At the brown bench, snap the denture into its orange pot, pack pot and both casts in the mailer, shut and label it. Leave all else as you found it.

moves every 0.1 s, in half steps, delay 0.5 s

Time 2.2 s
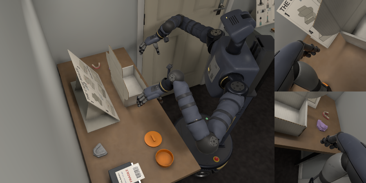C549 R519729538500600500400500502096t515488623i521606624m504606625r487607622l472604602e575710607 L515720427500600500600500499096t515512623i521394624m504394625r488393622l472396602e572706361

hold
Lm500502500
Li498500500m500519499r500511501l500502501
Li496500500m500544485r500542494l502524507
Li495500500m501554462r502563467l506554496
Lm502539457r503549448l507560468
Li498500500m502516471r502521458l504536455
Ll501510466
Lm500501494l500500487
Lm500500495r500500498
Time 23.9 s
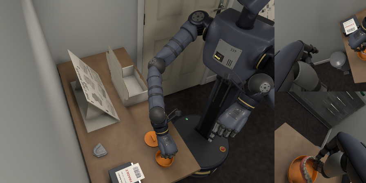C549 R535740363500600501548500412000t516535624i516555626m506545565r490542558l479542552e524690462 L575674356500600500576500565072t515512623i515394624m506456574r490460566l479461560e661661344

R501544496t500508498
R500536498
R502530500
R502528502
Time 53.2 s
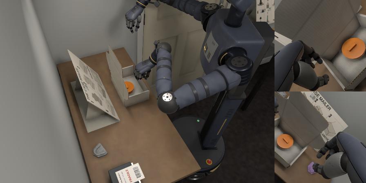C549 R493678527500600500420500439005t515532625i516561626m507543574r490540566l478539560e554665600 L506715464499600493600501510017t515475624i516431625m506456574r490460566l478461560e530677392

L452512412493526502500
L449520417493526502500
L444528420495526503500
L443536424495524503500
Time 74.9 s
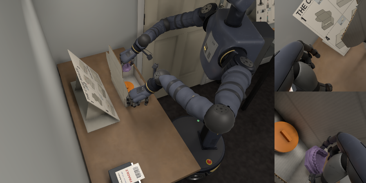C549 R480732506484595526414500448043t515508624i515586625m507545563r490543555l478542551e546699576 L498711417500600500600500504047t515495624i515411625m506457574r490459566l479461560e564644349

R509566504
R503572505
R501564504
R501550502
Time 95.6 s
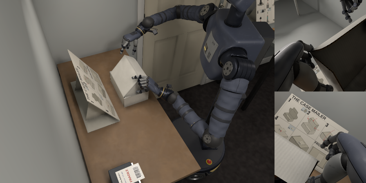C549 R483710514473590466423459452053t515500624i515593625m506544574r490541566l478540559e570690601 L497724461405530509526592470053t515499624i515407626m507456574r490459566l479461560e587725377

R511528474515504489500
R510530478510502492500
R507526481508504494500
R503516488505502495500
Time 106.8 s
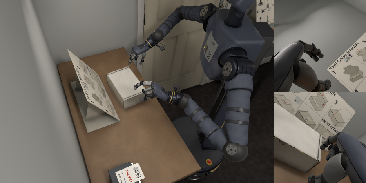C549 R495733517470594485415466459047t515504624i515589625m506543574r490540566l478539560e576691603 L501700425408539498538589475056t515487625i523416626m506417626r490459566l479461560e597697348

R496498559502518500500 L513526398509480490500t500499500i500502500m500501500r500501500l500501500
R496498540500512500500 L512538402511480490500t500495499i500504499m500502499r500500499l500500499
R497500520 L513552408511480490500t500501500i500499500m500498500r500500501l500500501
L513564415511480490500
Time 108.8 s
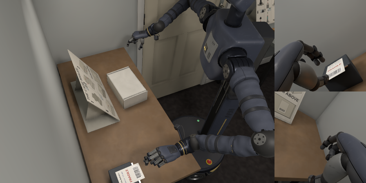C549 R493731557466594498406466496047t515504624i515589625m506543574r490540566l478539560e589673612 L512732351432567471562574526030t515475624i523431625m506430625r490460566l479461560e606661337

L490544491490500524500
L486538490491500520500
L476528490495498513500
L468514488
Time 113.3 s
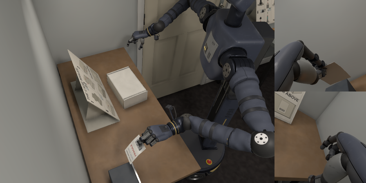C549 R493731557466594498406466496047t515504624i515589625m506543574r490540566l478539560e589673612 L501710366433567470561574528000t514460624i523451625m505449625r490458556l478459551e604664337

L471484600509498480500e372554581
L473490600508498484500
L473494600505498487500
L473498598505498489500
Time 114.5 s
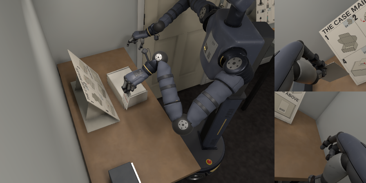C549 R493731557466594498406466496047t515504624i515589625m506543574r490540566l478539560e589673612 L485698430472595486585531542000t515460624i523451625m505449625r490458556l478459551e545697380

L478532596495500513500
L480534590495500513500
L481532582495500513500
L486524564495500511500e498498567
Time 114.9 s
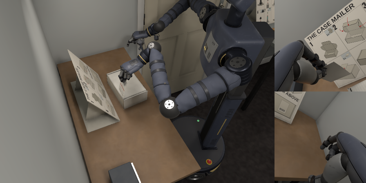C549 R493731557466594498406466496047t515504624i515589625m506543574r490540566l478539560e589673612 L480702452472595485584532544000t515461624i523451625m506449625r490457556l478458551e532684394

L491516545496500507500e497488545
L495508521499500504500e497488522
Le499498506
hold
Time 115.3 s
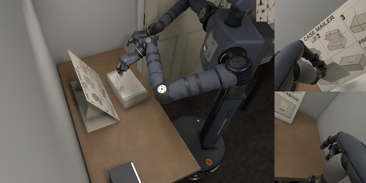C549 R493731557466594498406466496047t515504624i515589625m506543574r490540566l478539560e589673612 L475707470465592481581540543000t515461624i523451625m506449625r490457556l478458551e529686414

hold
hold
Li500502498m500506496
L504508501
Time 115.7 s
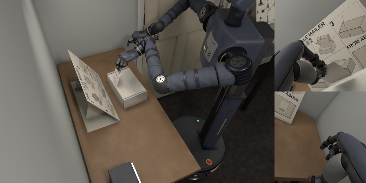C549 R493731557466594498406466496047t515504624i515589625m506543574r490540566l478539560e589673612 L472712483459588477578547542000t515461624i523451625m506449625r490457556l478458551e528685425

L507524504
L513534507
L518538509
L522538512
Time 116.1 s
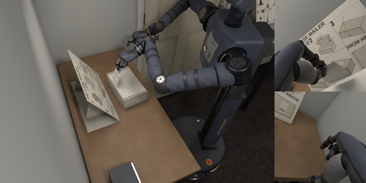C549 R493731557466594498406466496047t515504624i515589625m506543574r490540566l478539560e589673612 L472712483459588478578547542000t515461624i523451625m506449625r490457556l478458551e528685425

L523538514i499502498m499506497
L525536515
L527536515i499502498e511516513
L526536513e509514513
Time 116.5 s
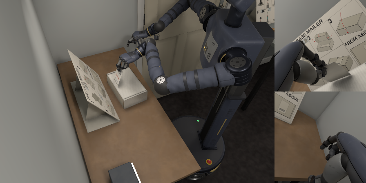C549 R493731557466594498406466496047t515504624i515589625m506543574r490540566l478539560e589673612 L474717484459588478578547542000t515460624i524451625m506449625r490457556l478458551e529688426

L522532512502500499500
L518528511503500497500
R500498500 L515524508503500497500
L511516505503500497500
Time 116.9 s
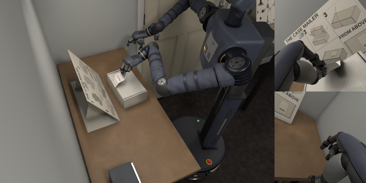C549 R493731557466594498406466496047t515504624i515589625m506543574r490540566l478539560e589673612 L479725487459588478578547542000t515461624i523451625m506449625r490457556l478458551e532693428

hold
hold
hold
L500500500t502489496i500501499m500504498
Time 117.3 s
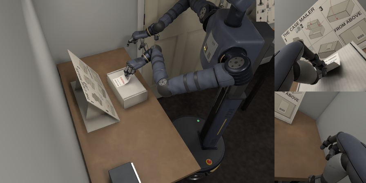C549 R493731557466594498406466496047t515504624i515589625m506543574r490540566l478539560e589673612 L484732490460589479578546542000t515461624i523451625m506449624r490457556l478458551e534697431

Lt501496499m500501500
Lt500501500i500499500m500499500
Lt500502500i500497501m500498500
Lt500503500i501493502m500496500
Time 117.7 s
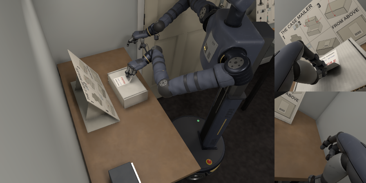C549 R493731557466594498406466496047t515504624i515589625m506543574r490540566l478539560e589673612 L485735490461590480579544543000t515461624i523451625m506449625r490457556l478458551e535698431

Lt500503500i501491502m500495500
Lt500512499i500484500m500488500r500501502l501502502
Lt501522499i500480501m500481501r500502506l500501503
Lt501532498i500474499m500477501r500500505l501502505
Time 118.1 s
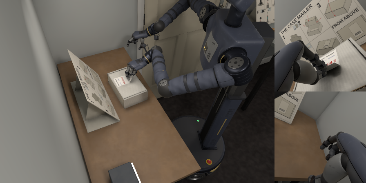C549 R493731557466594498406466496047t515504624i515589625m506543574r490540566l478539560e589673612 L485735490461590480579544543000t515462625i523451625m506449625r490457556l478458551e535698431

Lt502531497i500480498m500481500r500501503l500501503
Lt501523496i500488498r500500502
Lr500500502l500500502
Lt501506499r500500502
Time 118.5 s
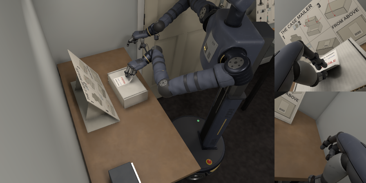C549 R493731557466594498406466496047t515504624i515589625m506543574r490540566l478539560e589673612 L485735490461590480579544543006t515466625i523446627m506444625r490457556l478458551e535698431

Lt503503500r500500502
Lt500500501r500500502l501500502
Lt500496501
Lt499494500r500501501
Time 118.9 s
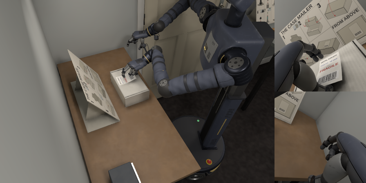C549 R493731557466594498406466496047t515504624i515589625m506543574r490540566l478539560e589673612 L485734490461590480579544543069t516501622i523417625m506417625r490459562l478460556e535698431

Lt498494500
Lt498492502
Lt499491502
Lt500493502
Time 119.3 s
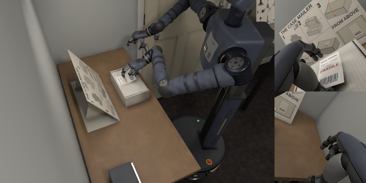C549 R493731557466594498406466496047t515504624i515589625m506543574r490540566l478539560e589673612 L485734490461590480579544543074t517504622i523415625m506416625r490459565l479460559e535698431

hold
hold
hold
L500500500500500498500
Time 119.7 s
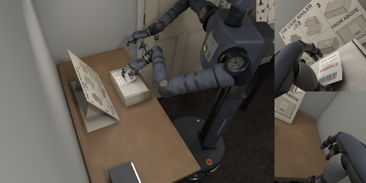C549 R493731557466594498406466496047t515504624i515589625m506543574r490540566l478539560e589673612 L485735490461590480579544543066t515496623i523415625m506416625r490460566l479460559e535698431

L498498500504500493500
L497498497508500485500
L497500497512500478500
L495502497515500473500e490486483
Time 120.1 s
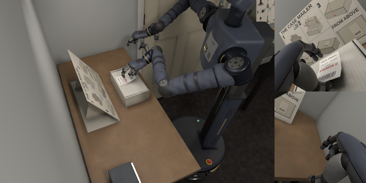C549 R493731557466594498406466496047t515504624i515589625m506543574r490540566l478539560e589673612 L485735490461590480579544543060t515491624i523415625m506416625r490460566l479460559e535698431

L495500497516500471500e484474482
L493500494516500471500e484474480
L493502496516500471500e486474480
L495502497517500471500e486474480
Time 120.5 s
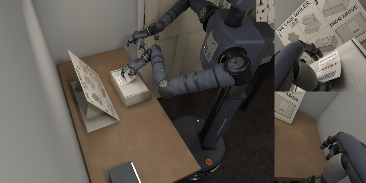C549 R493731557466594498406466496047t515504624i515589625m506543574r490540566l478539560e589673612 L485735490468593483582536545060t515491624i523415625m506416625r490460566l479460559e535698430

L495506497517500471500e488478481
L495510497516500471500
L497514497512500476500
L499512498511500482500
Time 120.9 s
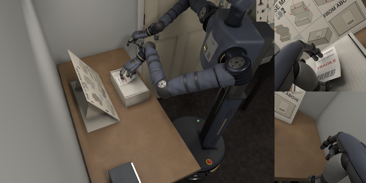C549 R493731557466594498406466496047t515504624i515589625m506543574r490540566l478539560e589673612 L485735490490599495587512548060t515491624i523415625m506416625r490460566l479460559e532694426

L504504501508502485500i501500500
L508498502504502491500
L513496505501500494500i501502501
L516494508501500496500
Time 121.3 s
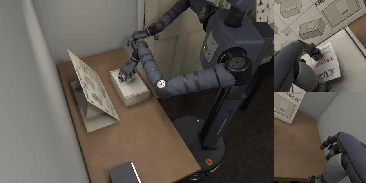C549 R493731557466594498406466496047t515504624i515589625m506543574r490540566l478539560e589673612 L484737490511599507587487548060t515491624i523415625m506416625r490460566l479460559e530690423

L520492511500500498500
L520494511
L513496505i499500500
hold
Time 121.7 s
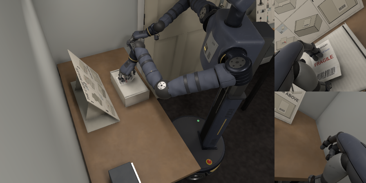C549 R493731557466594498406466496047t515504624i515589625m506543574r490540566l478539560e589673612 L485737490520597511586477546060t515491624i524415625m506416625r490460566l479460559e530690422

hold
hold
L503502497498502508500
L508506492498504516500
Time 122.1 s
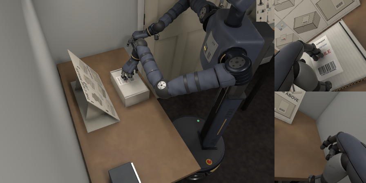C549 R493731557466594498406466496047t515504624i515589625m506543574r490540566l478539560e589673612 L489735493521597512585476546060t515491624i524416626m506416625r490460566l479460559e530691423

L512512484496504524500
L513512481494504525500e503506472
L510510484495504521500
L506508491496504516500
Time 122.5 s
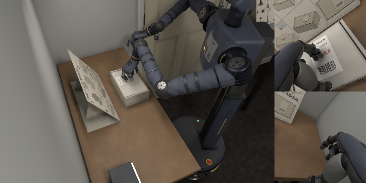C549 R493731557466594498406466496047t515504624i515589625m506543574r490540566l478539560e589673612 L489735492520597511586477546060t515491624i523416626m506416625r490460566l479460559e530691423

L505514495498502510500
L502518499
L502516500497500503500
L504514501497500503500m500499502
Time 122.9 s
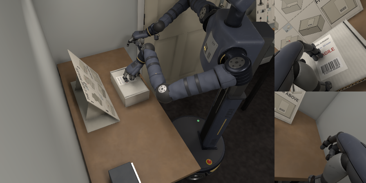C549 R493731557466594498406466496047t515504624i515589625m506543574r490540566l478539560e589673612 L491738489505600508589492544060t515491624i523416626m506416625r490460566l479460559e531693418

L502504500
L495496497500500500500
L471494484501500496500
L449496475504500491500
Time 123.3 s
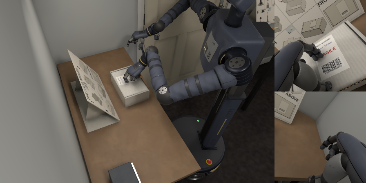C549 R493730557466594498406466496047t515504624i515589625m506543574r490540566l478539560e589673612 L491739488495600506590502543060t515491624i523416626m506416624r490460566l479460559e532694416

L462506480
L487516493
L500518500496500507500e501500502
L504514501493498511500m500496501
